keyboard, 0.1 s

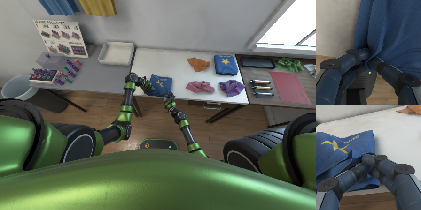R 99 770 441, 5 25 97, 99 10 -8, 0, tips 0 -4 144, 12 -1 144, -12 6 148. L -67 789 471, 20 98 6, 98 -20 8, 0, tips 0 8 146, 12 -5 147, -12 -4 148. Base. Head 3 66. Camera 1600, 0 91 41, 100 0 0

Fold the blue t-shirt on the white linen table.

L> d1 f1
